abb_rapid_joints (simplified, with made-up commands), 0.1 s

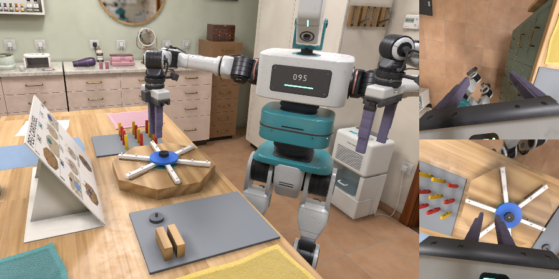R joints 119 84 -110 108 -85 97 55, 380 -444 1009, 0 0 -100, 51 86 0, 33. L joints 112 58 -85 118 112 -106 -54, 364 248 1107, 0 0 -100, 89 -45 0, 115. Torso joints 384. Base. Camera 1314 146 1442, -86 -35 -38, -39 92 5
T_ROB_R: MoveAbsJ [119.2,83.6,-110.5,108.0,-84.5,97.2,55.0], v10, fine, tool0;
T_ROB_R: g_MoveTo 32.9;
T_ROB_L: MoveAbsJ [112.2,58.3,-84.5,117.5,112.0,-105.6,-53.8], v10, fine, tool0;
T_ROB_L: g_MoveTo 114.9;
Set_torso [383.5];
Set_base [0.0,0.0,0.0];

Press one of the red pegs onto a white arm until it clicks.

T_ROB_R: MoveAbsJ [119.0,88.7,-108.9,108.2,-86.4,99.4,34.0], v300, fine, tool0;
